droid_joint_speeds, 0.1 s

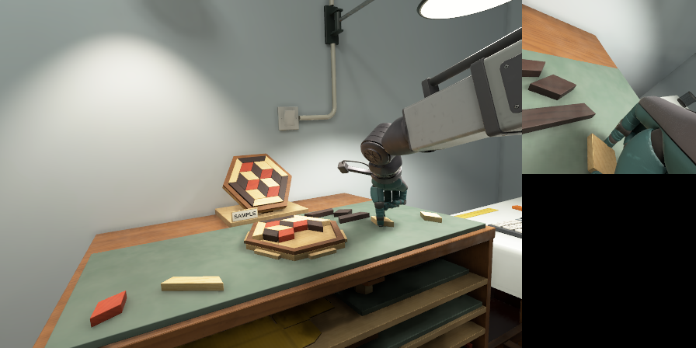R joints 18 75 104 -37 -52 65, 651 -278 858, 3 -4 -100, 41 -91 5, 15, tips 15 21 121, 15 66 123, 6 36 85, -9 31 77, -18 32 69. Torso joints 700. Base. Camera 269 353 1077, 82 -56 -13, -57 -82 -6

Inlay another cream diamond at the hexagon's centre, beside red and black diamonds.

[0.01, 0.07, -0.021, 0.06, 0.02, -0.18, 1.00, 0.000, 0.028, -0.006, 0.001, -0.014, -0.001, -0.001, -0.010, -0.016, 0.001, -0.004, -0.015, 0.008, 0.001, -0.017, 0.000, 0.000, 0.000, 0.00]
